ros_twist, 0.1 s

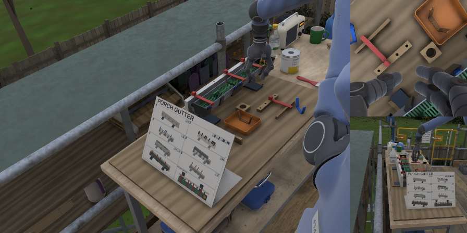R 180 -1003 192, 1 1 -100, 100 9 1, 22, tips 0 -23 176, 15 22 178, -15 22 178. Base. Camera 348 389 1050, 15 -78 -61, -99 -9 -13

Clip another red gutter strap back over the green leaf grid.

twist: {linear: {x: -0.167, y: -0.050, z: -0.155}, angular: {x: 0.00, y: 0.00, z: 0.00}}
gripper: {position: 0.022}
thumb: {thumb_x: 0.000, thumb_y: 0.000, thumb_z: 0.000}
index: {index_x: 0.000, index_y: 0.000, index_z: 0.000}
middle: {middle_x: 0.000, middle_y: 0.000, middle_z: 0.000}
cmd_vel: {linear: {x: 0.000, y: 0.000}, angular: {z: 0.00}}
